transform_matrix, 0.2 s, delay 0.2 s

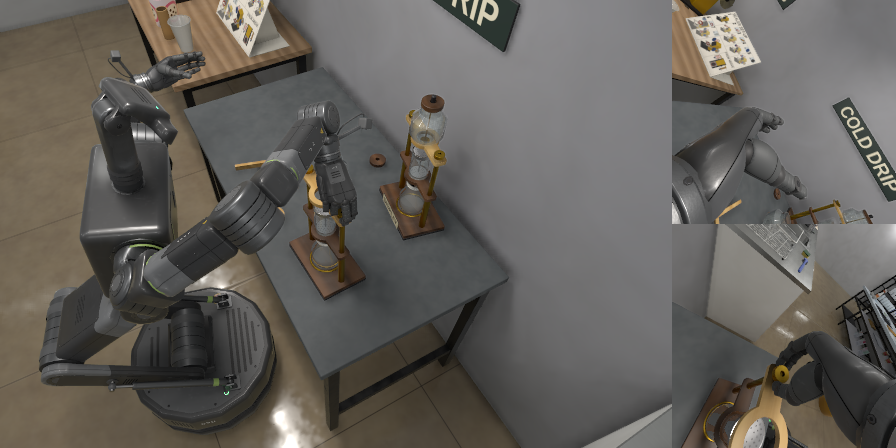R 503 -118 329, 0 0 -100, 15 -99 0, 22, tips 14 28 124, 24 64 125, 6 65 125, -10 43 56, -22 41 51. L 199 492 368, 95 -30 12, -31 -95 7, 96, tips 15 12 123, 21 -106 124, 4 -106 125, -13 -107 122, -28 -104 102. Base. Camera 336 -750 1138, 14 59 -79, 97 -23 0
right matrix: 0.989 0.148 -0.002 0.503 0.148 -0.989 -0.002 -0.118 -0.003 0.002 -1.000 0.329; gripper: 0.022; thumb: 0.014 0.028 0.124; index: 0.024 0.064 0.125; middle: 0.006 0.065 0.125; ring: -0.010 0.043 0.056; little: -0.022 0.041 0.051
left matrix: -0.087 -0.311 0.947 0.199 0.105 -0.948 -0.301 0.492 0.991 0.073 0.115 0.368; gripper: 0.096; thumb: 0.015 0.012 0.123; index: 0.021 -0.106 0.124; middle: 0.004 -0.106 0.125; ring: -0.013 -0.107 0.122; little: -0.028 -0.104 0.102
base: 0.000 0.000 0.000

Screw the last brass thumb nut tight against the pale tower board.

right matrix: 0.994 0.110 -0.004 0.503 0.110 -0.994 -0.004 -0.118 -0.004 0.003 -1.000 0.329; gripper: 0.028; thumb: 0.015 0.024 0.124; index: 0.024 0.068 0.126; middle: 0.006 0.068 0.126; ring: -0.010 0.043 0.057; little: -0.021 0.041 0.052
left matrix: -0.089 -0.311 0.946 0.199 0.104 -0.948 -0.302 0.492 0.991 0.071 0.117 0.368
